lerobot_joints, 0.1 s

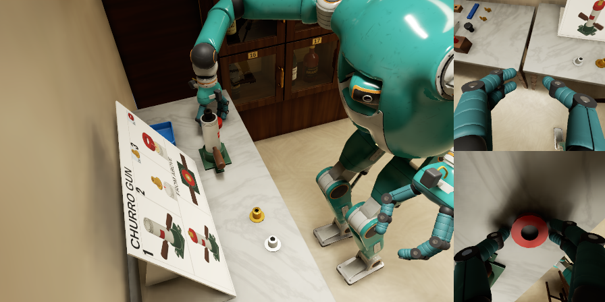R joints 93 69 -68 104 87 -85 -153, 508 -226 19, 0 -1 -100, -87 -49 1, 61, tips 0 -40 145, 12 39 147, -12 39 146. L joints -26 78 67 144 -110 73 -47, 393 423 182, 69 10 -72, 6 -100 -8, 40, tips 0 29 146, 12 -28 147, -12 -28 147. Torso joints 394. Base. Camera 733 627 711, -21 -69 -69, -93 37 -9
{"right_j1.pos": 93.3, "right_j2.pos": 68.8, "right_j3.pos": -68.2, "right_j4.pos": 104.1, "right_j5.pos": 87.3, "right_j6.pos": -85.5, "right_j7.pos": -152.8, "right_grip.pos": 49, "right_thumb_x.pos": 0.0, "right_thumb_y.pos": -39.7, "right_thumb_z.pos": 145.3, "right_index_x.pos": 11.5, "right_index_y.pos": 38.6, "right_index_z.pos": 146.6, "right_middle_x.pos": -11.5, "right_middle_y.pos": 38.8, "right_middle_z.pos": 146.5, "left_j1.pos": -26.0, "left_j2.pos": 78.1, "left_j3.pos": 67.4, "left_j4.pos": 143.7, "left_j5.pos": -109.8, "left_j6.pos": 72.9, "left_j7.pos": -47.5, "left_grip.pos": 32, "left_thumb_x.pos": 0.0, "left_thumb_y.pos": 29.1, "left_thumb_z.pos": 145.7, "left_index_x.pos": 11.5, "left_index_y.pos": -27.7, "left_index_z.pos": 146.6, "left_middle_x.pos": -11.5, "left_middle_y.pos": -27.7, "left_middle_z.pos": 146.6, "t1.pos": 394.2, "forward.pos": 0.0, "left.pos": 0.0, "turn_left.pos": 0.0}

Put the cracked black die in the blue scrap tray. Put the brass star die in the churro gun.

{"right_j1.pos": 93.7, "right_j2.pos": 69.0, "right_j3.pos": -67.9, "right_j4.pos": 104.2, "right_j5.pos": 87.7, "right_j6.pos": -86.0, "right_j7.pos": -152.8, "right_grip.pos": 43, "right_thumb_x.pos": 0.0, "right_thumb_y.pos": -33.7, "right_thumb_z.pos": 145.3, "right_index_x.pos": 11.5, "right_index_y.pos": 33.6, "right_index_z.pos": 146.6, "right_middle_x.pos": -11.5, "right_middle_y.pos": 33.8, "right_middle_z.pos": 146.5, "left_j1.pos": -26.0, "left_j2.pos": 78.1, "left_j3.pos": 67.4, "left_j4.pos": 143.7, "left_j5.pos": -109.8, "left_j6.pos": 72.9, "left_j7.pos": -47.5, "left_grip.pos": 32, "left_thumb_x.pos": 0.0, "left_thumb_y.pos": 29.6, "left_thumb_z.pos": 145.1, "left_index_x.pos": 11.5, "left_index_y.pos": -27.8, "left_index_z.pos": 146.8, "left_middle_x.pos": -11.5, "left_middle_y.pos": -27.8, "left_middle_z.pos": 146.8, "t1.pos": 394.2, "forward.pos": 0.0, "left.pos": 0.0, "turn_left.pos": 0.0}
